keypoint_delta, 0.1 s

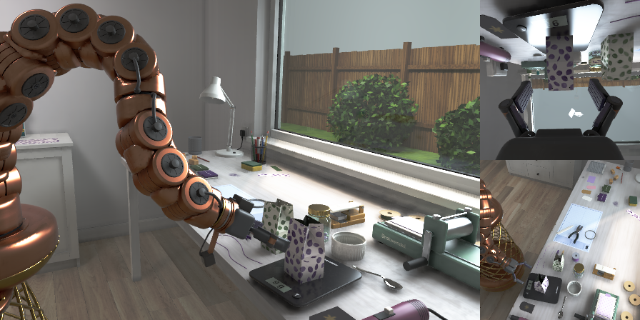R 77 337 771, 77 50 40, -46 0 89, 96. Camera 463, 0 22 98, 100 -2 0

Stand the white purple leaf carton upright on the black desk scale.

done
